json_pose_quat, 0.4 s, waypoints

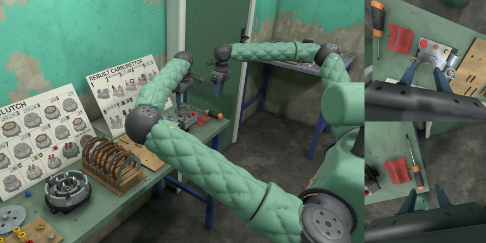R 732 -369 972, 0 0 -100, -2 -100 0, 46. L 802 -155 972, 0 0 -100, -9 100 0, 46. Base. Camera 49 835 1626, 52 -68 -52, -79 -61 2
{"right": {"position": [0.732, -0.369, 0.972], "rotation": [0.001, 1.000, -0.008, 0.000], "gripper": 0.046}, "left": {"position": [0.802, -0.155, 0.972], "rotation": [0.002, 0.045, -0.999, 0.000], "gripper": 0.046}, "base": [0.000, 0.000, 0.000]}

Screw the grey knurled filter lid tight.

{"left": {"position": [0.802, -0.156, 0.972], "rotation": [0.002, 0.474, -0.881, -0.001]}}
